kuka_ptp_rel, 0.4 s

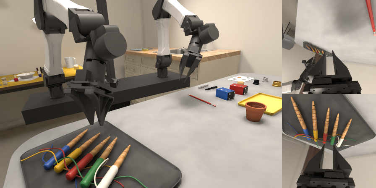R joints 20 33 80 52 117 58, 504 -188 106, 38 -34 -86, 67 74 0, 27. L joints -2 -3 126 34 51 -28, 354 218 120, 31 -62 -72, 62 71 -34, 20. Camera 899 -231 312, -86 38 -34, 43 90 -6

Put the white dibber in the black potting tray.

END
